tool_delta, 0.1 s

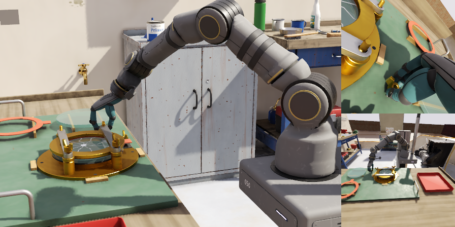R -195 440 1316, 0 100 0, -99 0 14, 9, tips 13 27 104, 18 48 105, 3 50 105. Base. Camera 476, 0 29 96, 100 1 0

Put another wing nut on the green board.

R500500508500500500491t500501500i500500500m500500500 B500500500
